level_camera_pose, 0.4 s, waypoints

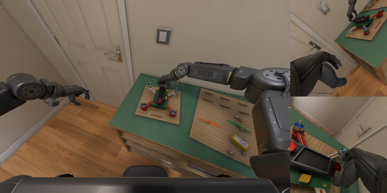R 122 469 472, 2 100 0, -84 1 55, 10, tips 13 23 90, 15 55 91, 5 37 57, -8 34 52, -18 33 47. L -315 390 299, 0 100 0, -50 0 -87, 32, tips 13 -17 104, 20 -62 105, 5 -62 105, -8 -34 55, -18 -32 50. Base. Head 0 50. Camera 562, 0 77 64, 100 0 0
R530617368502600500416501555010t500500500i500500500m500500500r500500500l500500500 L421597325500600500450500413032t500500500i500500500m500500500r500500500l500500500 B500500500 E500500

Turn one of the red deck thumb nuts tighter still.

R530617367500600500459500591000t501502499i501497499m500500499r500500499l500500499 L421598325500600500450500413032l500500499
